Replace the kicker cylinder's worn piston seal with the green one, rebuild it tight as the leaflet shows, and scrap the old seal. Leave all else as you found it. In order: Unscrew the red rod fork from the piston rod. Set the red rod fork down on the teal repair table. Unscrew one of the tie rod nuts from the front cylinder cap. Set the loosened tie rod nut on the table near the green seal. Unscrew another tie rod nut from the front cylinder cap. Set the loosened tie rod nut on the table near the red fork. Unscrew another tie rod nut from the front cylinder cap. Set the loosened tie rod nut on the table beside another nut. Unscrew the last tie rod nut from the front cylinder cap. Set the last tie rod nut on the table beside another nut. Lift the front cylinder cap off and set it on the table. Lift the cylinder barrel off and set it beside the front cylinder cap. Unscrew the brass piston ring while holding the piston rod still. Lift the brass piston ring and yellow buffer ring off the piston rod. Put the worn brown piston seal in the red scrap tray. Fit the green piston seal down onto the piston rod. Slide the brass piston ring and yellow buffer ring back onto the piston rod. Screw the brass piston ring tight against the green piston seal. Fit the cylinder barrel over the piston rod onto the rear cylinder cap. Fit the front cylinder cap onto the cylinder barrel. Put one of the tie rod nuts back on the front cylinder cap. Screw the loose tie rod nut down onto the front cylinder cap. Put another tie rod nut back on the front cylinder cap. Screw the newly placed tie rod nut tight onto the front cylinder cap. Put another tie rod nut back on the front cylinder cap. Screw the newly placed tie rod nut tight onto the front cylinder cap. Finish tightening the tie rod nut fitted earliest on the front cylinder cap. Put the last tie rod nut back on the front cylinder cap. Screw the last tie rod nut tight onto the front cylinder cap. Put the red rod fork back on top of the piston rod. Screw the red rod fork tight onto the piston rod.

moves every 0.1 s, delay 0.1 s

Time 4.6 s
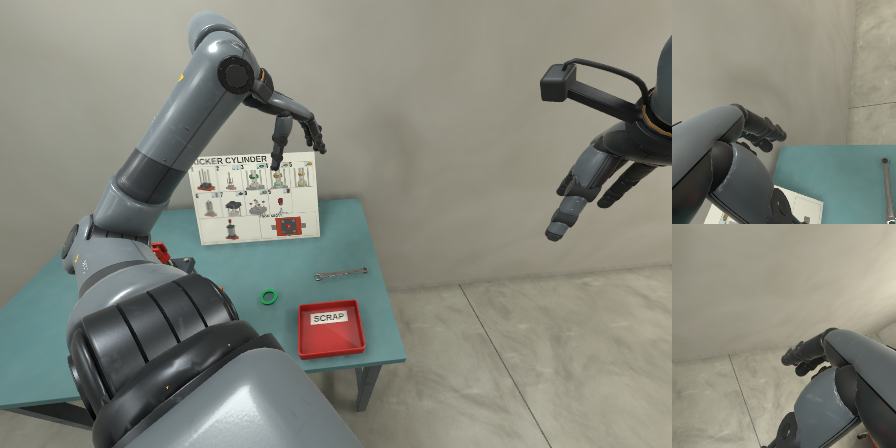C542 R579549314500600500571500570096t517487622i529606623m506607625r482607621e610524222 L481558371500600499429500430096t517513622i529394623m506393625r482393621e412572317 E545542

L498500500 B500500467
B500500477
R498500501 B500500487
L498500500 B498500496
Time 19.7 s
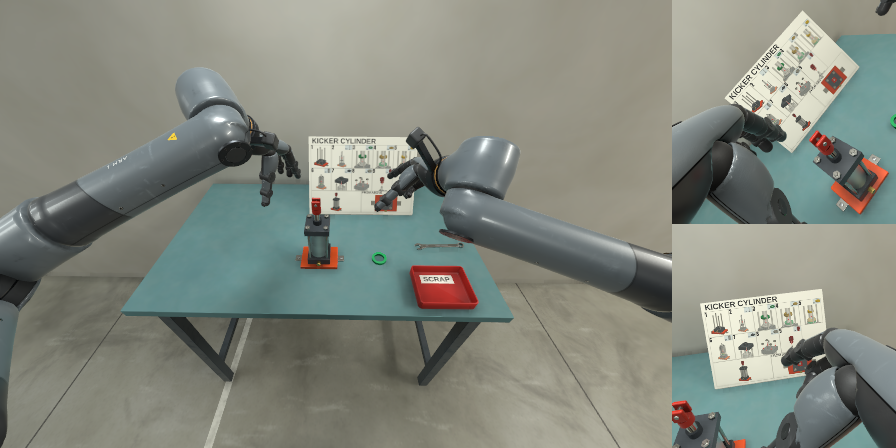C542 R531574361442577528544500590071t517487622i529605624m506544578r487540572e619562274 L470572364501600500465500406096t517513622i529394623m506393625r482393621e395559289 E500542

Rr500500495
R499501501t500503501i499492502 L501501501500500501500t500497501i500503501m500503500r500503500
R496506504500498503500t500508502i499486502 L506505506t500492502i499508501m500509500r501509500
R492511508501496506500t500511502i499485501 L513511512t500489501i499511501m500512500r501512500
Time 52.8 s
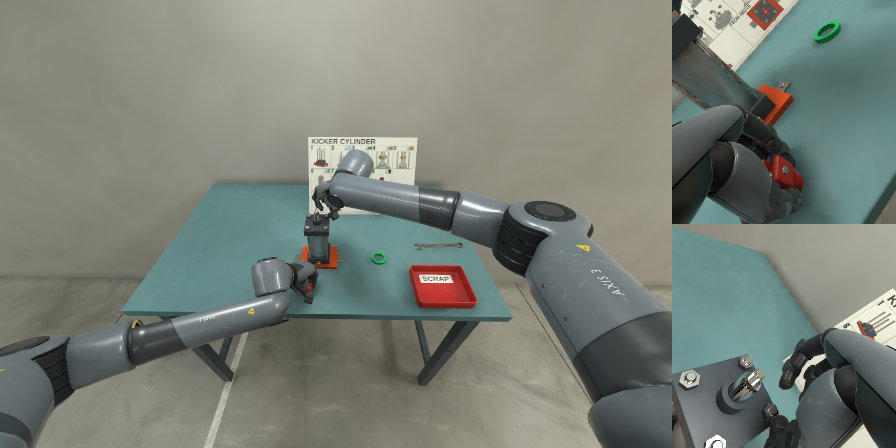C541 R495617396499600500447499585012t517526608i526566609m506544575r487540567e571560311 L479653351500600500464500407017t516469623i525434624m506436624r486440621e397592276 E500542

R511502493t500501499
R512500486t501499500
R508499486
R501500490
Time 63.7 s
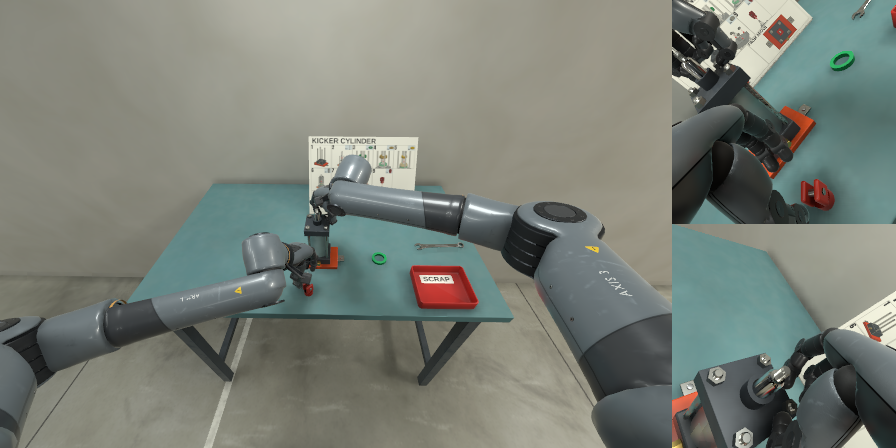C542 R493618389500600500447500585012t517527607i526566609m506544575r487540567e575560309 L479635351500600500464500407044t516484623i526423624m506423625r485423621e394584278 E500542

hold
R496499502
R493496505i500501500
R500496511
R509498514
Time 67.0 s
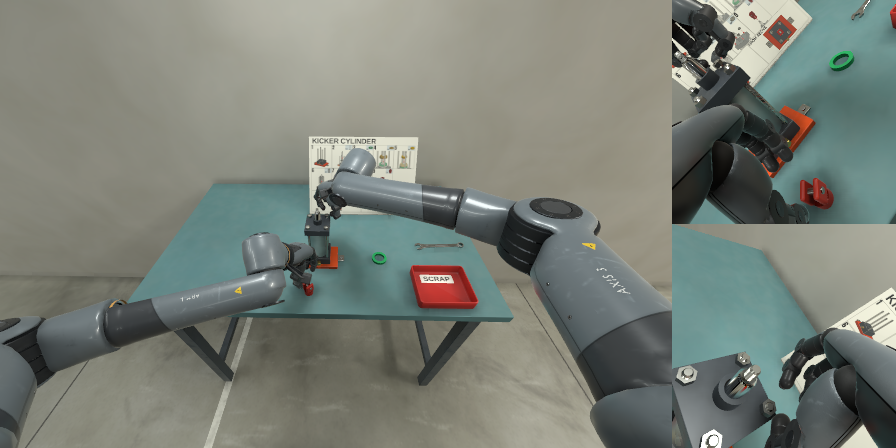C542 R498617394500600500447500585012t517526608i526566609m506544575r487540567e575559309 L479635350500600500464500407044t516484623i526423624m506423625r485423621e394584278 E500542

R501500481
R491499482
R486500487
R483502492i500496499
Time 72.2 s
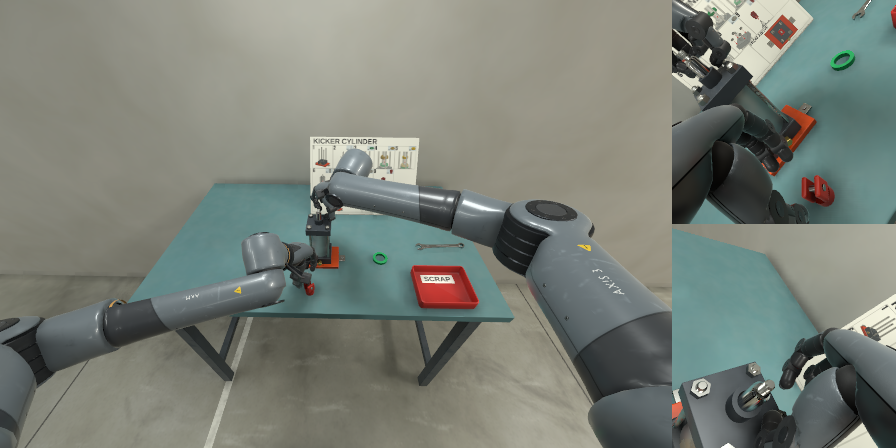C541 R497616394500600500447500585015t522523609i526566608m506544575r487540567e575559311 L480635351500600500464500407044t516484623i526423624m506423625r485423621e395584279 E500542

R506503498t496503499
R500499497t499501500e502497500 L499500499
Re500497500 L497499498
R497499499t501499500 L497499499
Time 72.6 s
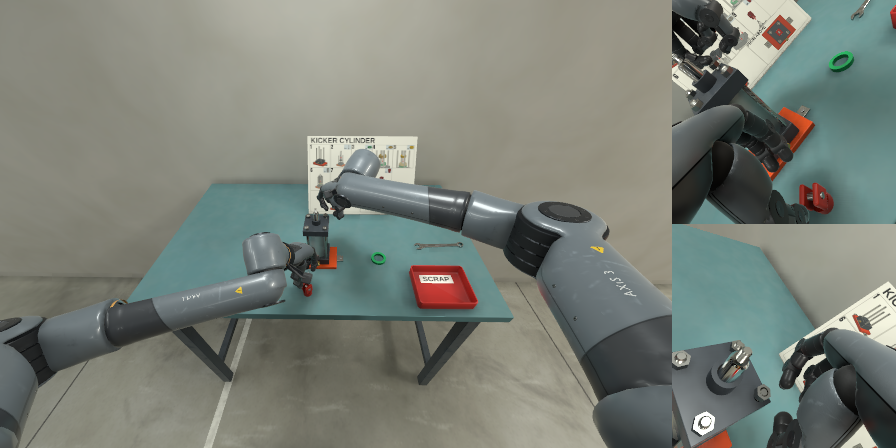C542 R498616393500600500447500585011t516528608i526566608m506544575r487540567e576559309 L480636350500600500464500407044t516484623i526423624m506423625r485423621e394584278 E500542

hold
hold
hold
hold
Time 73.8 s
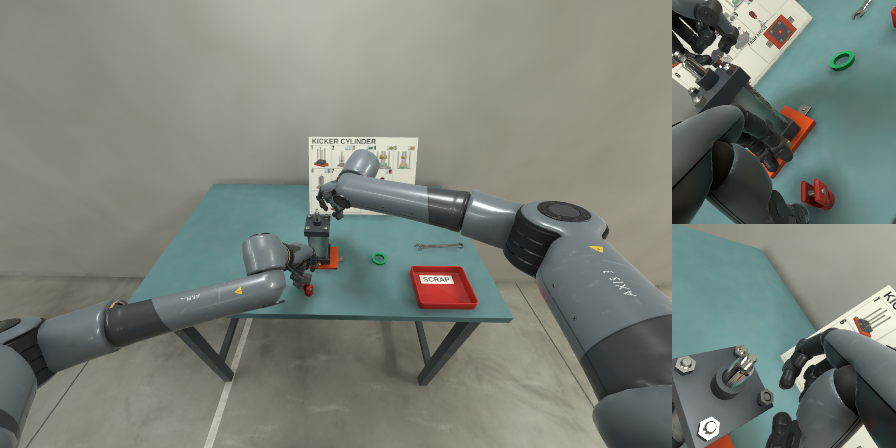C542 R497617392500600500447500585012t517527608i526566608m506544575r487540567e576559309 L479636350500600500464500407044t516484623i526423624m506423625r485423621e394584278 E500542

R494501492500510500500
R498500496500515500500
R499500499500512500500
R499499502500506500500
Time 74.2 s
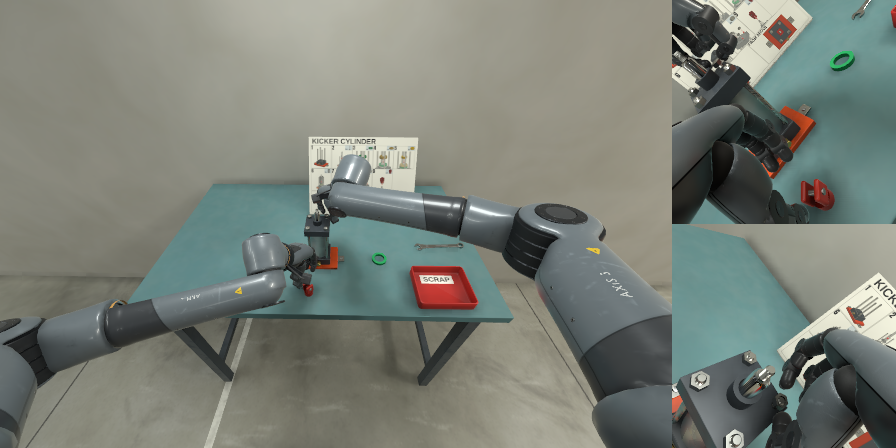C542 R496617390500600500462500592012t517527608i526566608m506544575r487540567e575560309 L479636350500600500464500407044t516484623i526423624m506423625r485423621e394584278 E500542

hold
hold
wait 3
R499500500
R499501500
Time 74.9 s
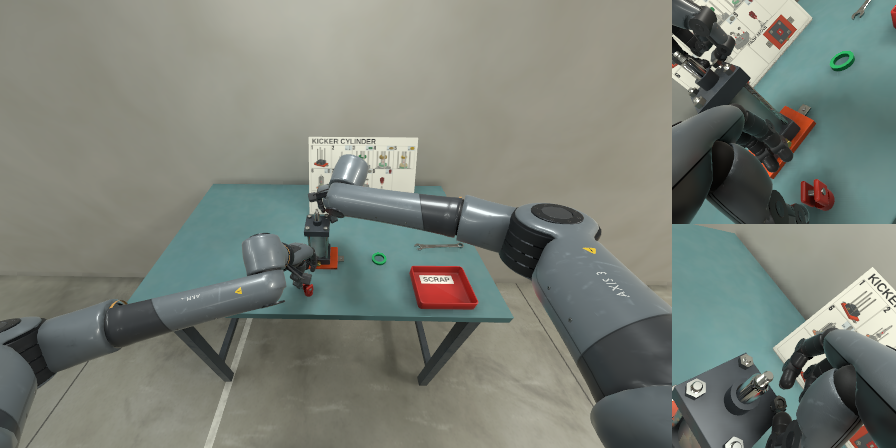C542 R496617391500600500463500593012t517527608i526566608m506544575r487540567e574560309 L479636350500600500464500407044t516484623i526423624m506423625r485423621e394584278 E500542

hold
hold
hold
Rt500505500i499496501
hold
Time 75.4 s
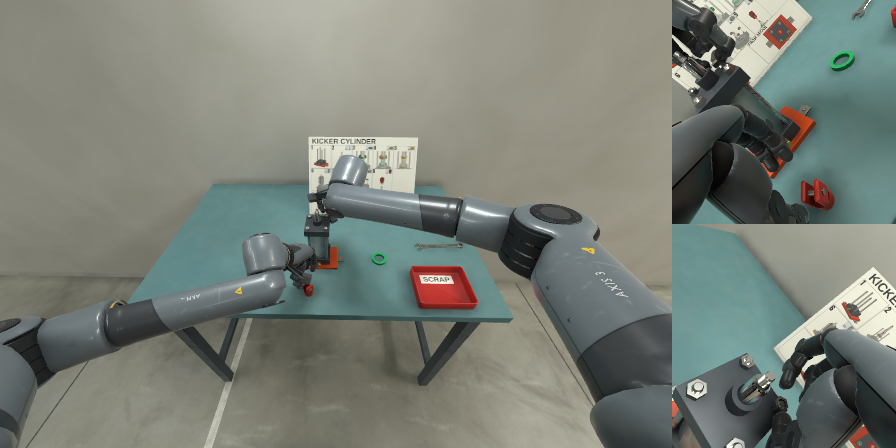C542 R495617391500600500463500593011t517527608i526565609m506544575r487540567e574560309 L479636350500600500464500407044t516484623i526423624m506423625r485423621e394584278 E500542

Ri499495500
Rt501500500i499494500
Rt500497500i499495500
Ri499495500
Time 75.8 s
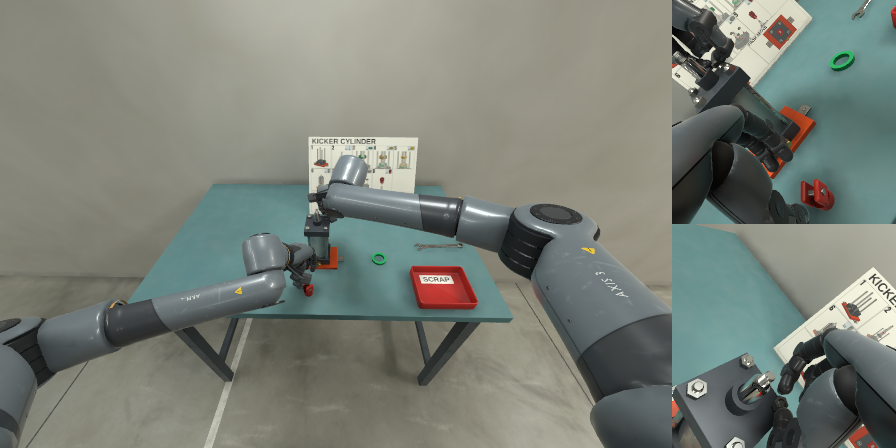C542 R495617391500600500463500593005t517530608i525558609m506544575r487540567e574561309 L479636350500600500464500407044t516484623i526423624m506423625r485423621e394584278 E500542

Ri500494500
Ri499494500
Rt500501500i500499499
Rt501503499i500498498m500500499r500500499
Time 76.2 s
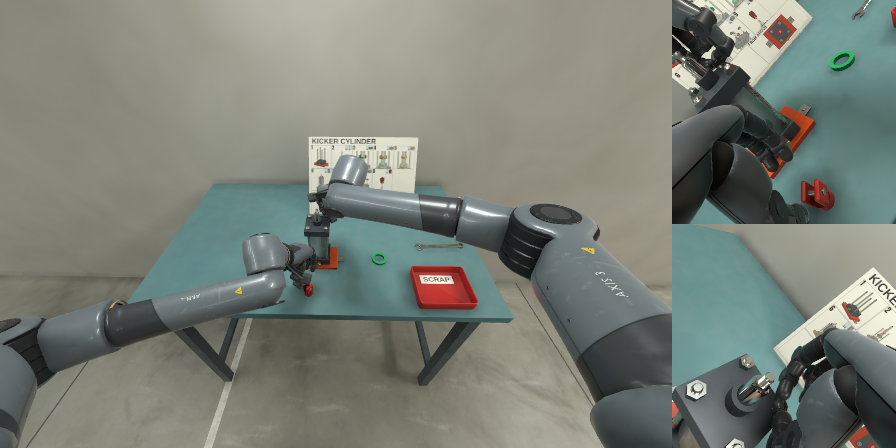C542 R495617391500600500463500593005t517528608i524554610m506544575r487540567e574560309 L479636350500600500464500407044t516484623i526423624m506423625r485423621e394584278 E500542

Rt501506498i500496496m500500497r500500497
Rt501506497i500495496
Rt500502499i500496498m500500497r500500497
Rt500501500i500497498m500500497r500500497
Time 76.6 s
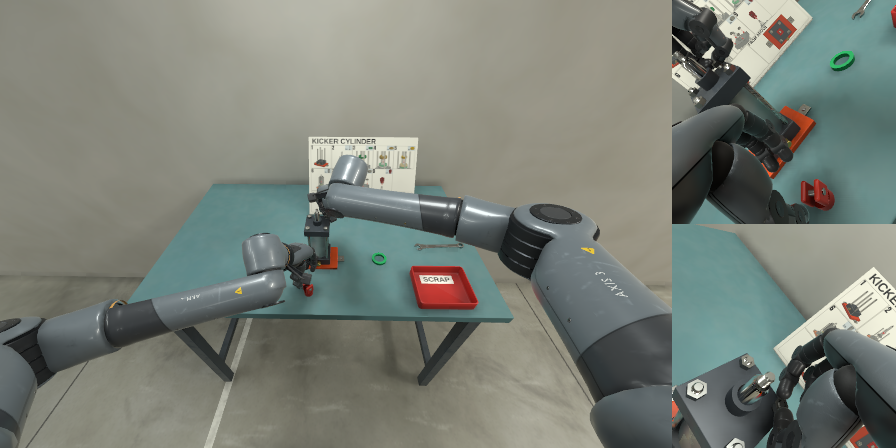C542 R495617391500600500463500593002t517530607i525554609m506544572r487540564e574560309 L479636350500600500464500407044t516484623i526423624m506423625r485423621e394584278 E500542

Rm500500497r500500497
Rm500500497r500500497
Rm500500497r500501498
R500500500500495500500
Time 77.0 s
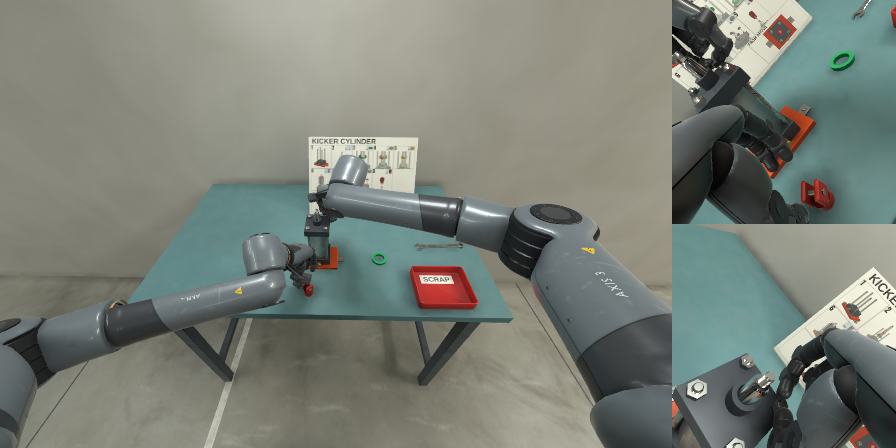C542 R495617391500600500463500593003t517530607i525554609m506544568r487541560e574560309 L479636350500600500464500407044t516484623i526423624m506423625r485423621e394584278 E500542

R499499500500487500500
R499499500500479500500e503494500
R499499500500473500500m500501499r500501499
R500499500500470500500t501502499i500496498r500501498
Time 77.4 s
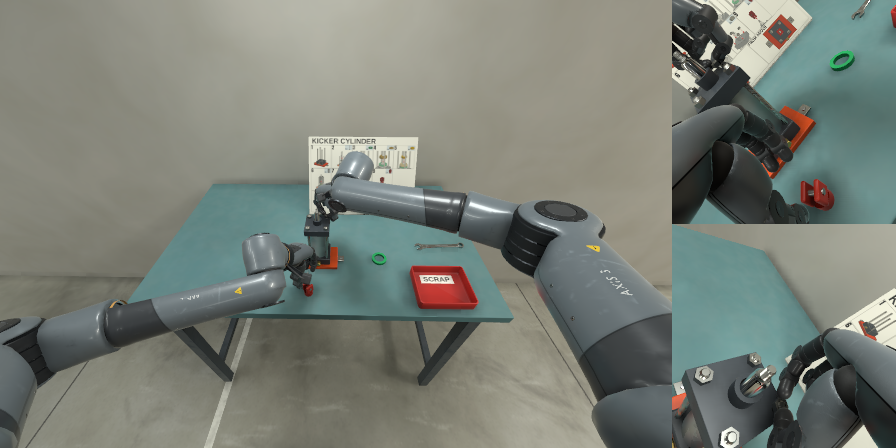C542 R495616391500600500438500579003t517530607i525554609m506544566r487542559e575558309 L479635350500600500464500407044t516484623i526423624m506423625r485423621e394584278 E500542

R499499500500468501500t501503498i500495497m500501498
R499499500500468501500t500504498
R499499500500470500500t500504498i499494496m500500498r500500499
R499498500501475500500t500505498i499493496
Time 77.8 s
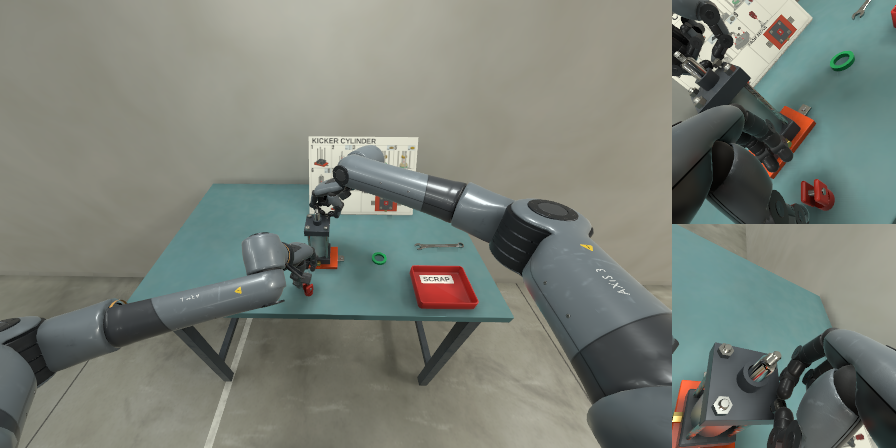C542 R494616391500600500410500543003t517531607i525554609m506545564r487542557e569560310 L479635350500600500464500407044t516484623i526423624m506423625r485423621e394584278 E500542

R500496500501482500500
R500493500500488500500t501507498i499491496
R500491500500492500500r500501499
R500493500500496500500t501508497
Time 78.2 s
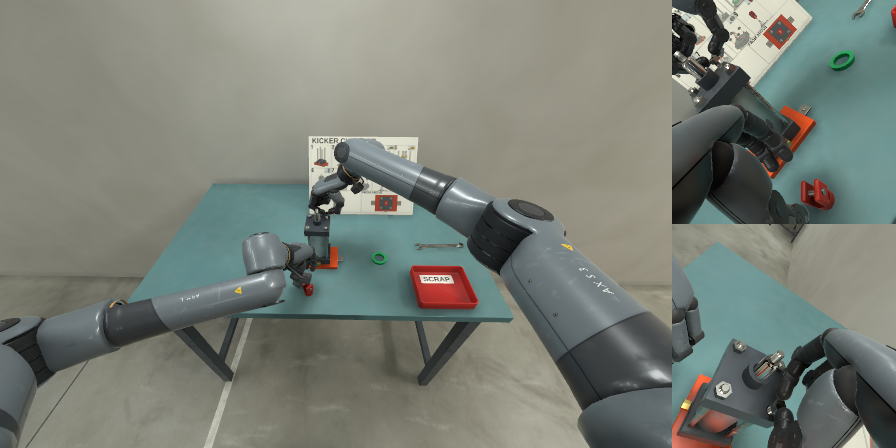C542 R494614391499600500403499524002t517530608i524553609m506545564r486543557e563560311 L479635350500600500464500407044t516484623i526423624m506423625r485423621e394584278 E500542

Rt501506498i499494497
Rt501504498i500496498
Rm500500501r500499501
Rr500499502
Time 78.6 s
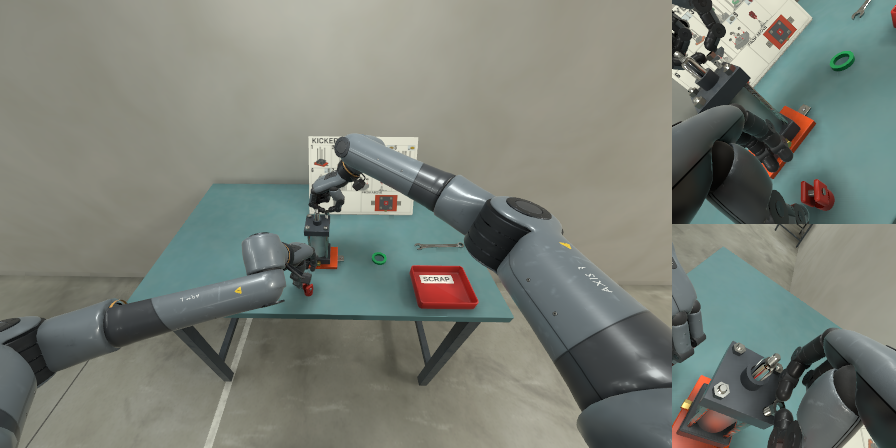C542 R494613391499600500403499522002t517530608i524553610m506545564r486543556e563559311 L479635350500600500464500407044t516484623i526423624m506423625r485423621e394584278 E500542

Rm500500502 Li500498501m500501500
Lt501507501i501492502m500509497r500506498
Lt501517501i502482501m500525480r502522488
Lt500525499i502477499m500531461r502533468
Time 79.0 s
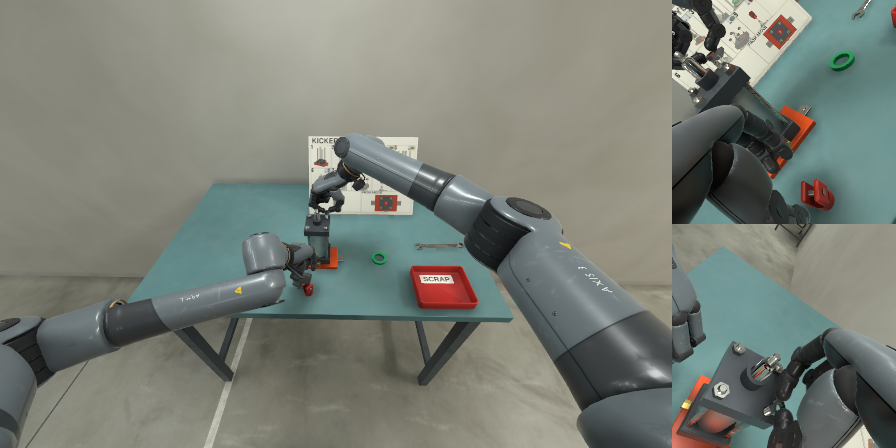C542 R494613391499600500403499522002t517530608i524553610m506545566r487542558e563559311 L479635350500600500464500407050t517491624i527414626m506435619r485431618e394584278 E500542

Lt500522497i502480497m500520461r502529454
Lm500508473r501515463
Lm500501488r500504481
Li500499500m500501494r500501493
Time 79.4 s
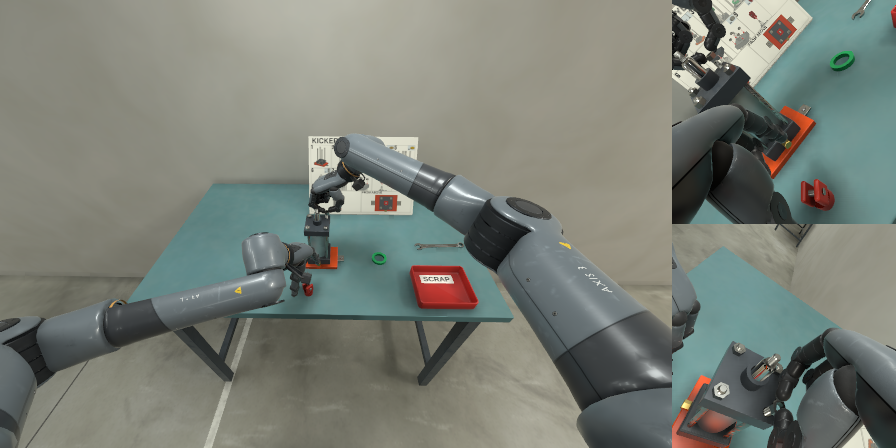C542 R494613391499600500403499522003t517530608i524553610m506545566r487542558e563559311 L479635350500600500464500407070t517512622i529395624m506456578r487460572e394584278 E500542

Lt500501500r500499495
hold
Lt500494502i500502501
R504495501 L499497502500497500500t500485502i499507501
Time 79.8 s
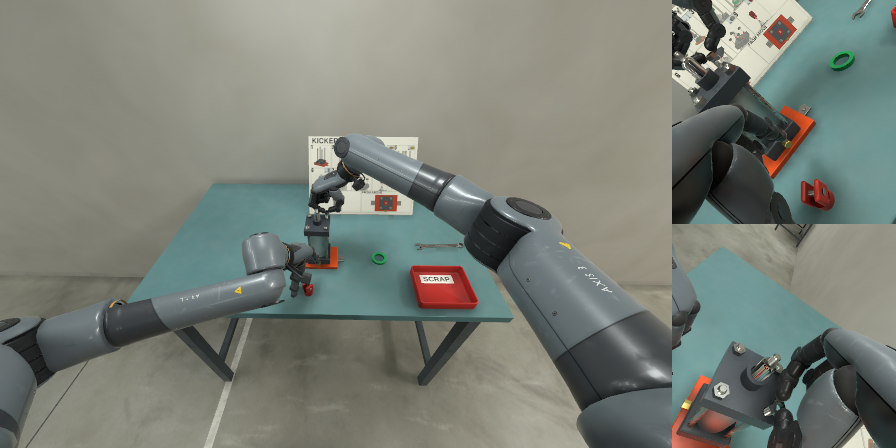C542 R494613391499600500403499522003t517530608i524553610m506545566r487542558e563559311 L479635350500600500464500407070t517512622i529395624m506456575r487459567e394584278 E500542

R508490502 L497494504500492500500t500482497i499511501
R519491505500501500500 L495489507500486500500t500486495i499511501
R531497507500503499500e517497497 L494485510500482500500t500489488i499512495
R541508500500509500500e539500493 L492481513500477501500t500488487i499512490
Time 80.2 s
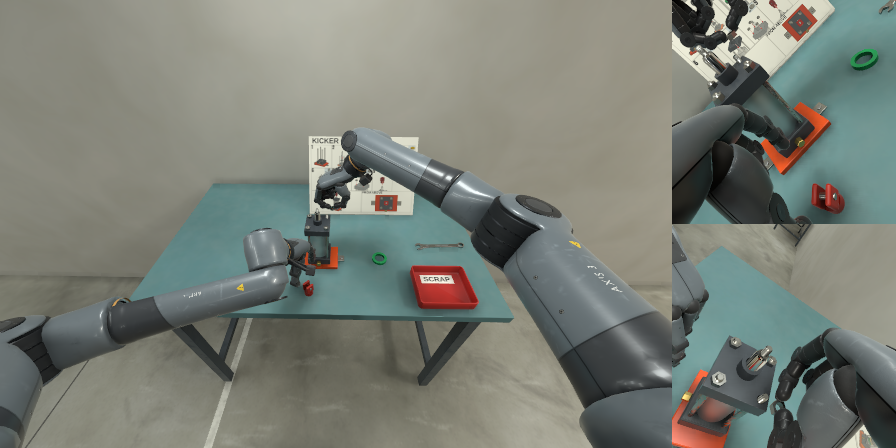C542 R502610393500600501403500524003t517530608i524553610m506545566r487542558e567558311 L477631353501600500482500402042t517492618i528410625m506456575r487459567e396585279 E500542

R545516488500516500500e561504482 L491478515500473501500t500489490i499511486
R541524473499522500500t501505498i500496497 L491477515500472501500t500490495i499510489
R531527463499526500500i500495497 L490475516501471501500i499510493e516497518
R523530457499527500500t501506497i499494496m500500499r500500499 L489476515500471500500t500495499i499510497
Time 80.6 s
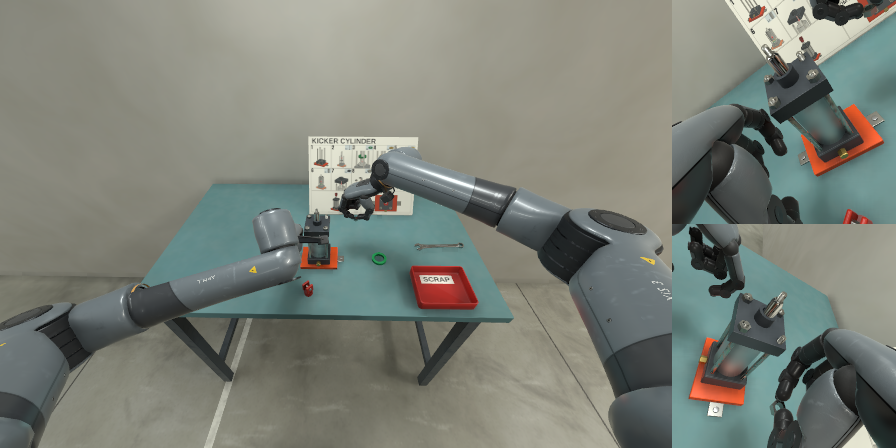C542 R519619383501600501415500553002t517530608i524553609m506545566r487542558e593559301 L473622360500600500523500403022t517479608i527425610m506456575r487459567e402585286 E500542

R520530456500527500500t501507497m500500498 L488476516500470500500t500497500i499506499
R520530457499527501500t501508497i499493496 L492478518500471501500t500499500i499505500
R520530458499527501500t502509496i500492495 L497479519500471501500i500504500
R520533462500525501500 L507483521500474501500t500499500
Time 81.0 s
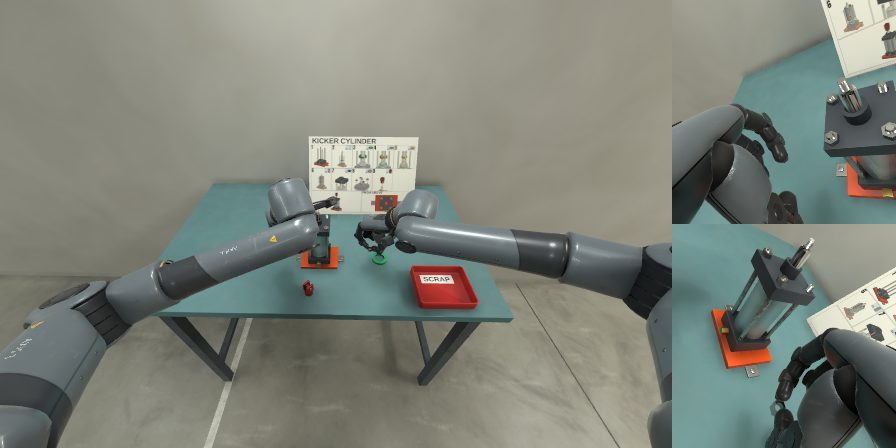C542 R528632365500600500443500582002t516530608i524553610m506545564r487542557e609564288 L470612367501600500563499422016t517476608i526433609m506456575r487459567e413584295 E500542

R518536466500523500500r500501499 L517489522500478501500t500497500
R513538475500518500500 L520495518501485501500t500499500i500502500m500500499e535491519
R507537485500511500500 L518501511501493500500i500500501
R503530494t502508497i500493496 L510502505t500500499i500501500
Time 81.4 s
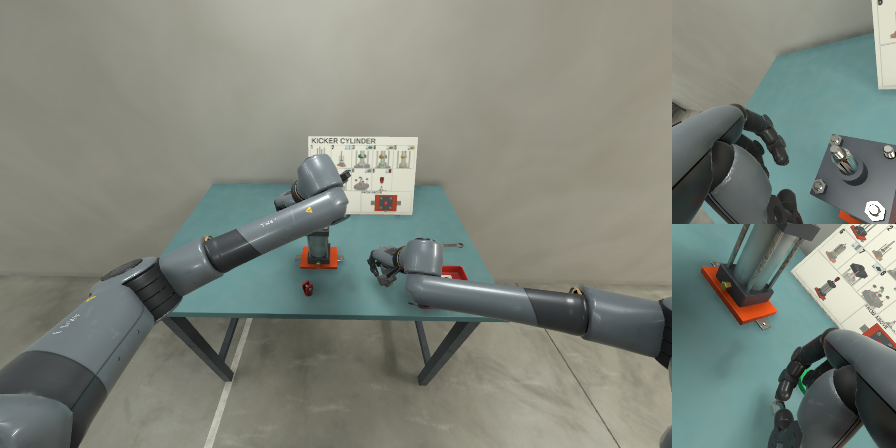C542 R534648353499600501466499594002t517530608i524553610m506545564r486543556e613575278 L477609374500600500579500439013t517475608i526435609m506456575r487459567e427581303 E500542

R500521498t502505498i500495497 L503501502500500500500t500499500i500499500
R499512499t502504498i500496497r500499501 Lm500500501
R500505499500501500500t501504498m500500501
Rr500499502
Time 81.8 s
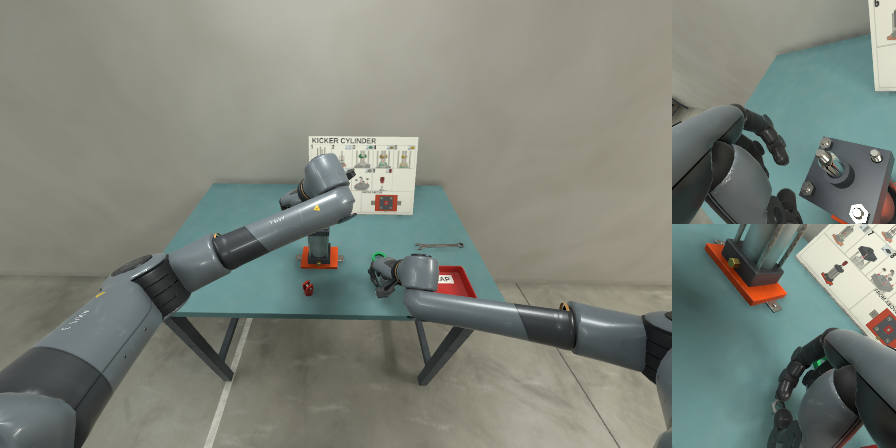C542 R534654353500600500467500594002t517530608i524553609m506545564r486542557e612579278 L478609375500600500579500439013t517474608i526434609m506456575r487459567e429581303 E500542

Rm500500502
L500500500
R500504501 L503505502
R500510500 L507511504
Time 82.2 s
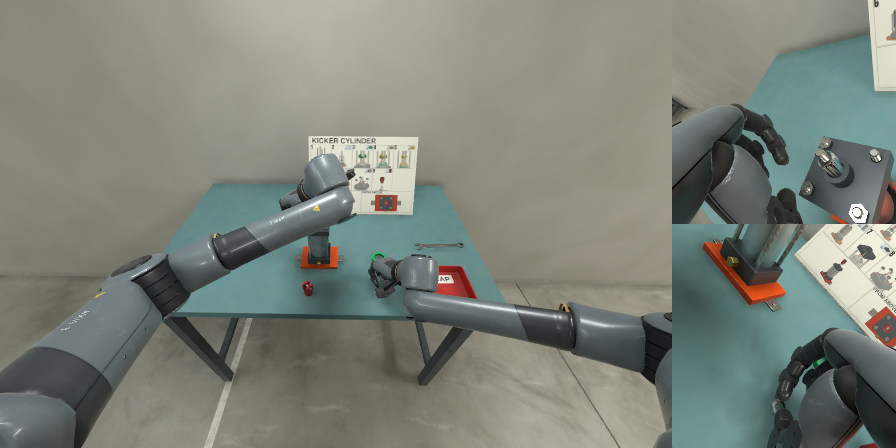C542 R534654353500600500467499595002t517530608i524553609m506545566r487542558e612579278 L479610375500600500579500439013t517474608i526434609m506456575r487459567e430581303 E500542

R500511500 L509515505
R500509500 L509515505
R500505500 L506512504501500500500
L502509502
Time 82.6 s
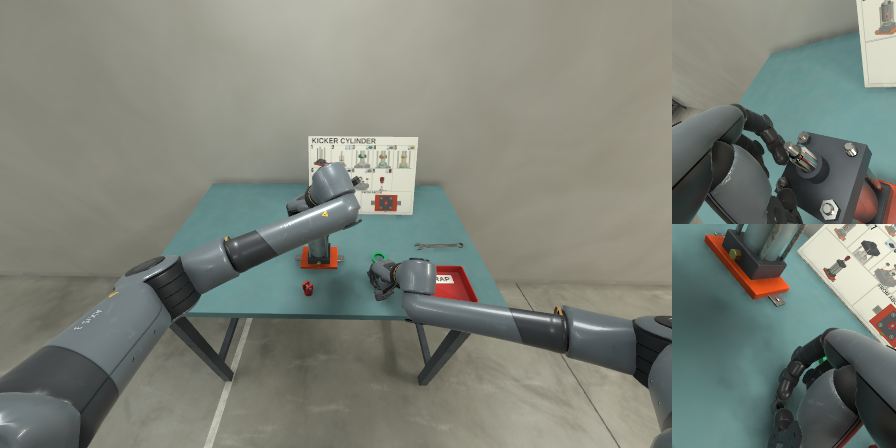C541 R534657353499600501467499595002t517530607i525553609m506545566r487542558e611581278 L482616377500600500579500439013t517474608i526434609m506456575r487459567e433582304 E500542

Rt501505498i499494497m500500499r500500499
Rt502506498 L500502500
Rt502507497i500493496m500500498r500501499
Rt502508497r500501499
Rt502507498
R501503499t501503499i500497499 L497500497
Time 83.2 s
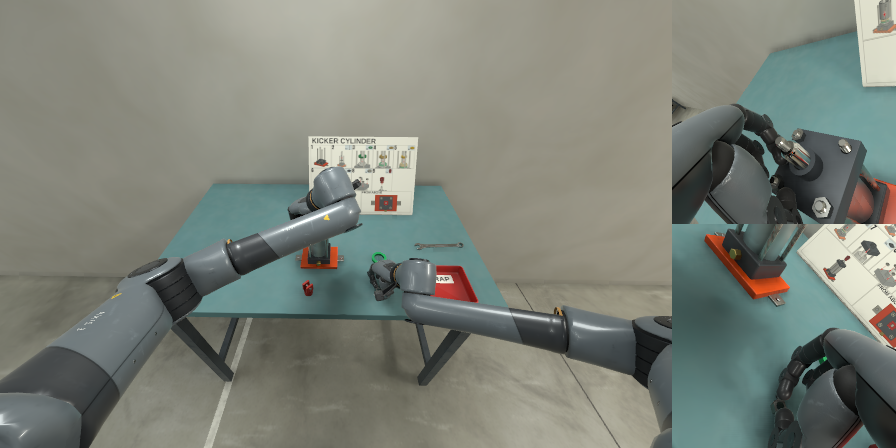C541 R534657353499600501467499595002t517530607i525554609m506545564r486543557e611581278 L482617377500600501579500439012t517473607i526434609m506456575r487459567e433583303 E500542

R501501499t500499500i500501500m500500501r500499501 L493498493
R500500499 L488498495
R500498500t500498500i500502500 L484499499
R500493500t500497500i500503500 L490500503
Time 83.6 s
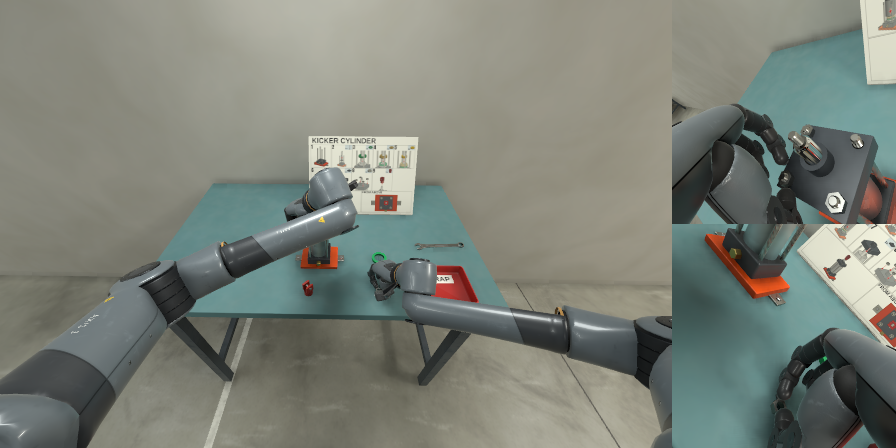C542 R534657353500600500467500595004t517530607i525554609m506545565r487542558e611581277 L478616375500600501579500439012t517474608i526434609m506456575r487459567e428584301 E500542

R500487500t500495500i501509500m500499503r500499502 L500500505
R500479500t500495500i501511500m500500506r500499505e505484503 L507500507
R501471500t501498500m500499507r500498506e506480503 L508500509t502499500
R501471501t501501500m500500506r500499506 L507500512
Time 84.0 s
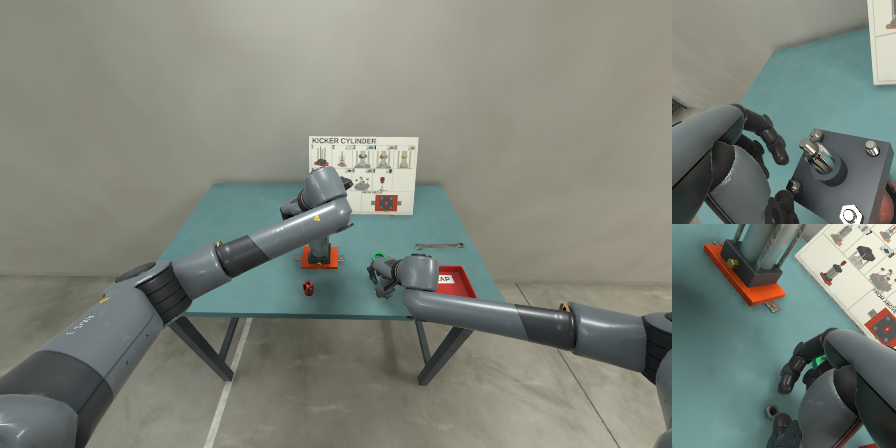C541 R534650353500600501467499595013t517524607i526564609m506544569r487541561e613575279 L478617377500600500579500439013t514475608i526434609m506456575r487459567e431583303 E500542

R500478501i500501500m500500504 L505501513t505498499
R499488502t500502500m500500503r500500503 L506502506t504497499
R499496501 L510502496
R499498500 L511500487t500499500
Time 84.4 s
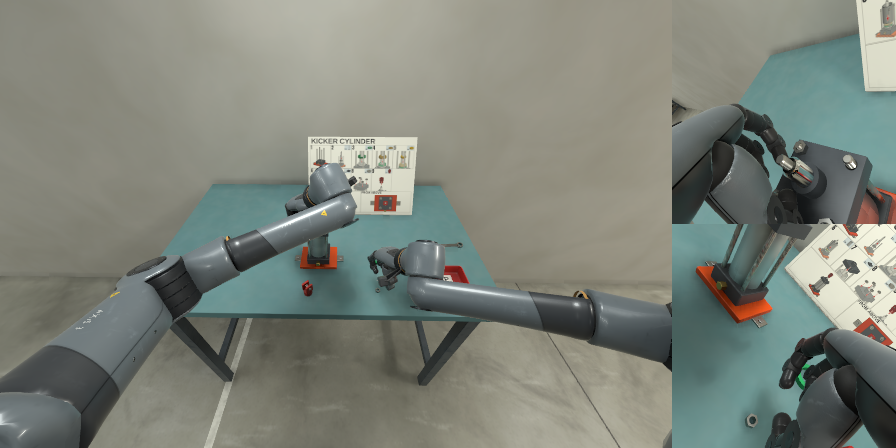C542 R534642353499600500467499595013t517526607i526566609m506544574r487540566e614572278 L481617379500600500579500439012t519473608i526434609m506456575r487459567e434583303 E500542

L507499484t499500500e497502499
L502499487t498501500
L496500492
L493501493
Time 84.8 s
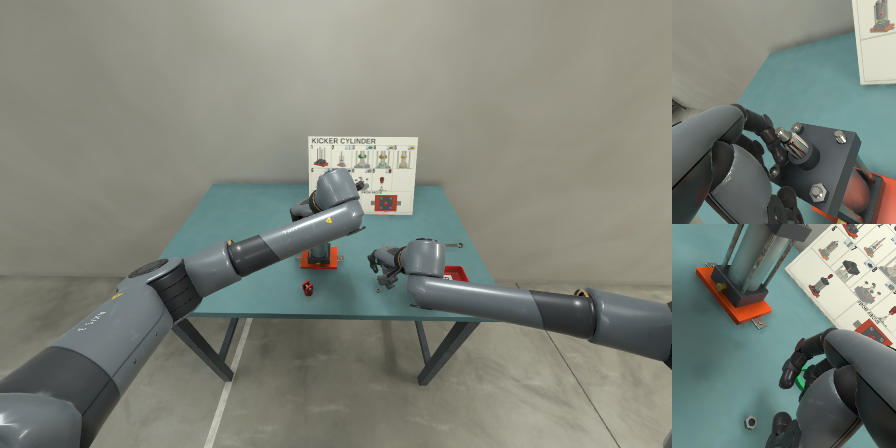C542 R534642353499600500467499595012t517526607i526566609m506544575r487540567e614572278 L483616375500600501579501439012t518473608i526433609m506456575r487459567e432584303 E500542

L493501490
L494500488i500503499
L496500488
R501500499 L493500496i499505499
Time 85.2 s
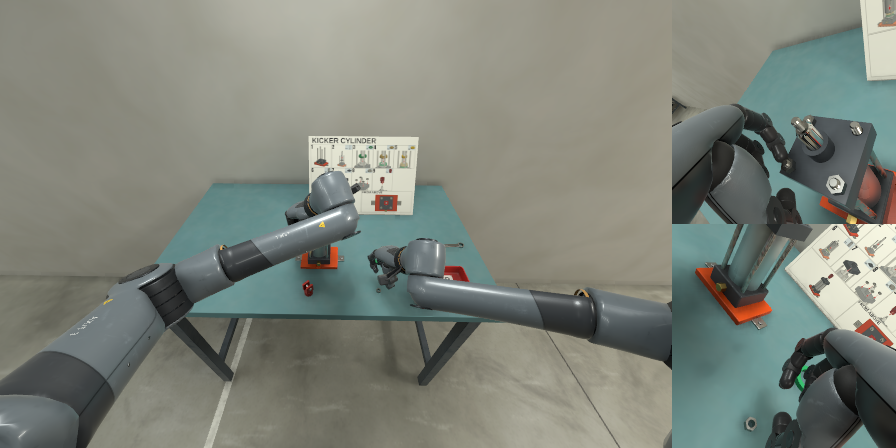C542 R534642353500600500467500595012t517526607i526566609m506544575r487540567e615572278 L481616371500600501579501439014t517474608i526431610m506456575r487459567e429585301 E500542

L488501507
L488500514i500501500
L492500514i500499500
L499499511
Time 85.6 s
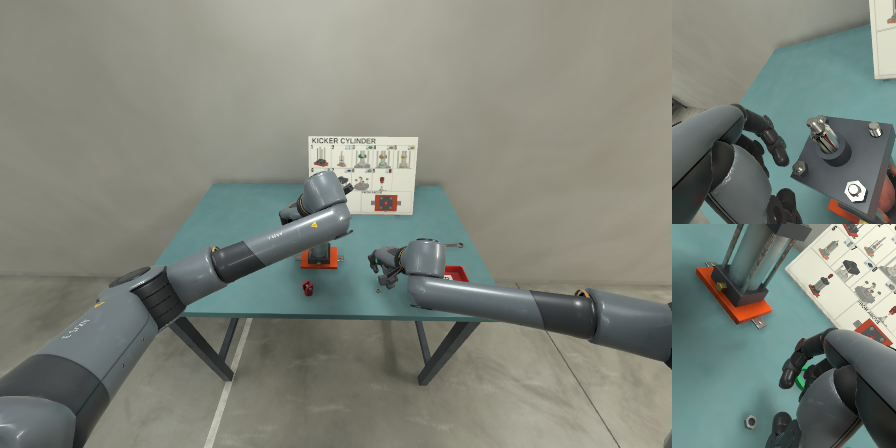C542 R534642353500600500467499595012t517526607i526566609m506544575r487540567e614572278 L476617374500600500579500439011t517474608i526436609m506456575r487459567e427584301 E500542

L505499508i500499500
L508500507
L508500509t503500500
L507500512
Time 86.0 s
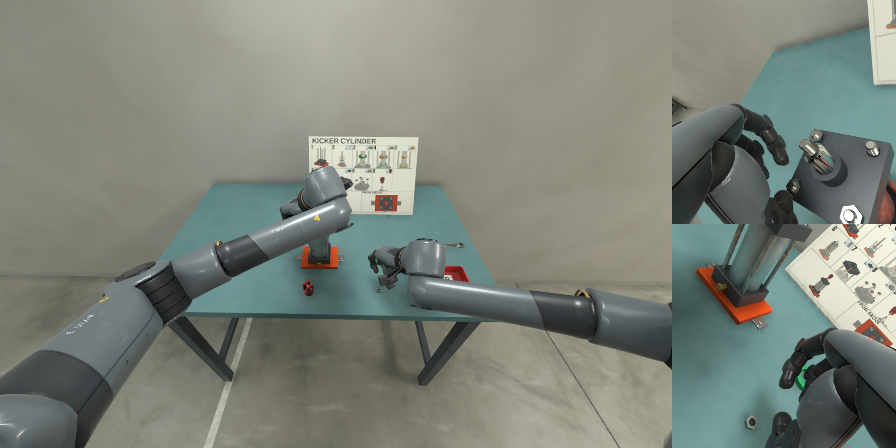C541 R534641353500600501467499595012t517526607i526566609m506544575r487540567e615572279 L478616377500600500579500439013t513474608i526434609m506456575r487459567e431583303 E500542

L506501514t505498499
L507502506t505498498
L510502495t503497498
R498499500 L510500486t500499500
